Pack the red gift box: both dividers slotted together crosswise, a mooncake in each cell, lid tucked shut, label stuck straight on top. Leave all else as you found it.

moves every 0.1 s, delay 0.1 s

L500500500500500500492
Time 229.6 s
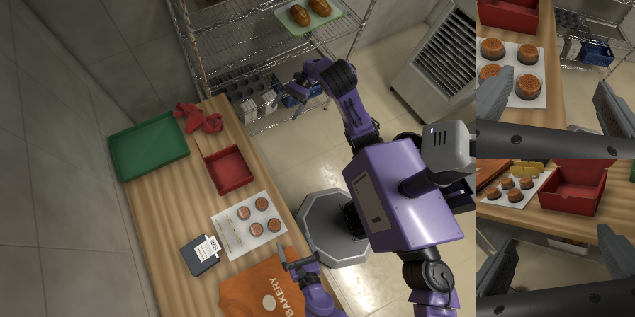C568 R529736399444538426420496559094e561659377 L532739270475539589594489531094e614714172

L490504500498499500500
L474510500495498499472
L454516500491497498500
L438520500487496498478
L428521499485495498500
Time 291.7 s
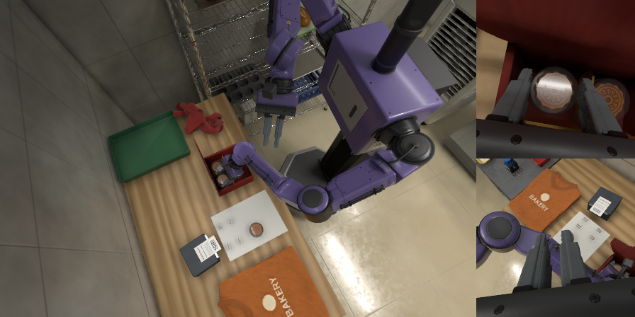C568 R510650320489569428401501516016e527612442 L462767333448582475456500590055e543690291

hold
hold
L501501500
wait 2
L500500500
hold
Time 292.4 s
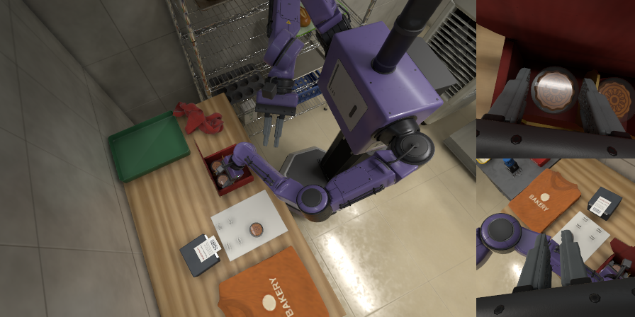C568 R510650320489569428401501516016e527612442 L462768333448582475455500590059e543690291

hold
L500484500
L501467499
L507453493501498499500
L516451484501495499503
L531463468501492499500
L543479454501491499500e529484454
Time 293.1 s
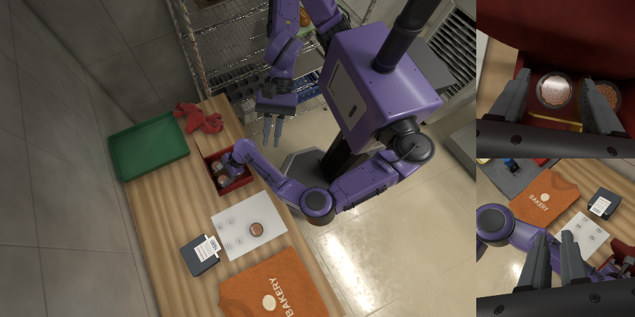C568 R510650320489569428401501516016e527612442 L464754330449582474453499588062e546681283

L551493442501490498500e540489447
L554499437501490499500e547494448
L554500434500490499500
L553500434500490499503
L550500433499489500500
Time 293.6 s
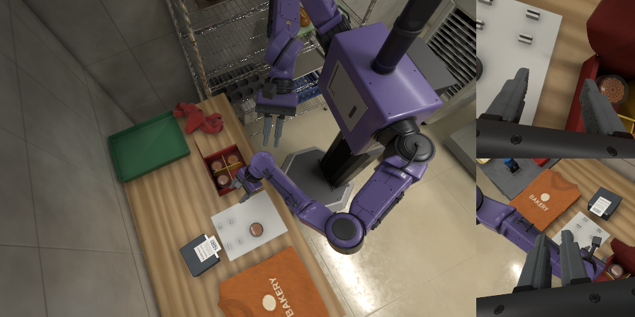C568 R510650319489569428401501516016e527612442 L485751307454583469442499581062e565677263

L546501434499488500500
L536506442498487501500
L525510453498488500500
L514510470498491500500
hold
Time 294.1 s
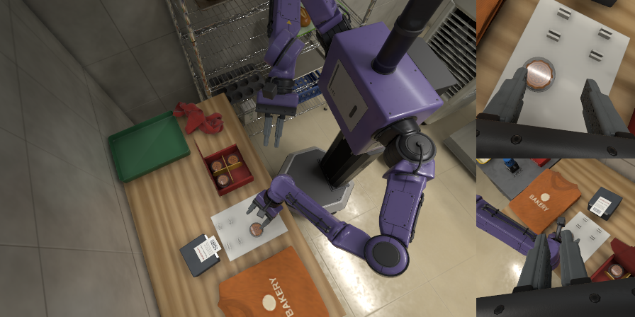C568 R511650319489569428401501516016e527612442 L501752285459582461430499571065e582676254

hold
hold
hold
hold
L497513497500500500497
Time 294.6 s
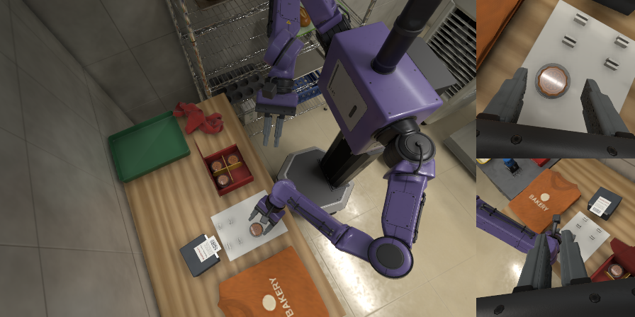C568 R510650320489569428401501516016e527612442 L502753282460582458428500569065e582676254

L494525495
L493535493500500500497
L492535493
L495527494
L497516496
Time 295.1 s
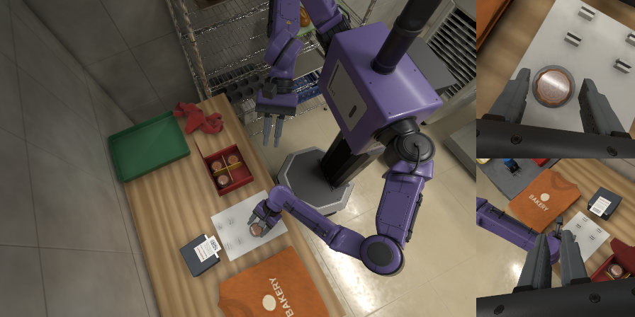C568 R510650320489569428401501516016e527612442 L499766279461582458427500569059e579681256

hold
hold
hold
L500500500500500500497
hold
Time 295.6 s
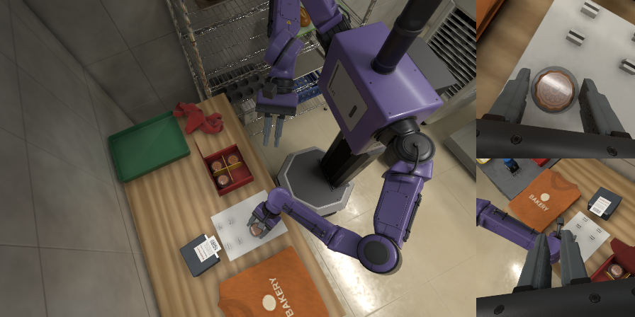C568 R510650320489569428401501516016e527612442 L499767279460582458428500569056e579681256

L500500500500500500497
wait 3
L500484500
L499469503
L493456513501504501500e505485496
L487453528501507501500e496486500
